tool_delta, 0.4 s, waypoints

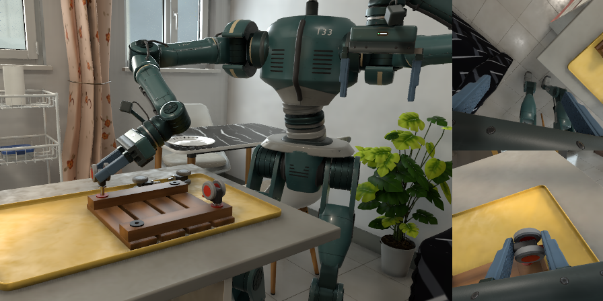R -268 243 820, -74 55 -38, -46 -1 89, 41. L 288 46 749, 0 100 0, -91 0 41, 110. Base. Camera 332, 1 22 98, 100 -3 0

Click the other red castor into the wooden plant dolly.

R490500505500500500487 B500500500
